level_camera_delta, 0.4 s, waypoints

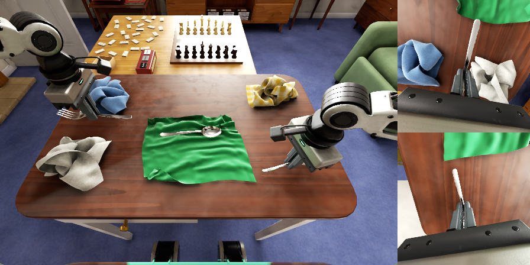R 240 427 210, 0 100 0, -24 0 97, 4. L -287 369 328, 0 100 -1, -3 -1 -100, 6. Base. Head 0 54. Camera 1260, 0 81 58, 100 0 0

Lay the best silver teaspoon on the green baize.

R425464535500509500498 L500500500500500500498 B500500500
